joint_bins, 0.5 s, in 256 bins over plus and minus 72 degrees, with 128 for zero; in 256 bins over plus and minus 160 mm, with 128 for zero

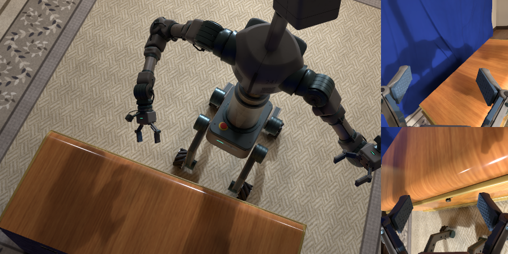R joints -12 45 6 122 -110 37 17, 446 -284 611, 66 52 -54, 6 -76 -65, 96. L joints 22 48 63 128 -74 82 -28, 387 415 1061, 83 -55 -7, -54 -77 -33, 96. Torso joints 152. Base. Camera 1166 96 2446, -43 -13 -89, -47 88 10

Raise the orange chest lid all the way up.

123 107 125 108 163 104 94 181 128 128 128 128 128 128 128 255 128 128 128 128
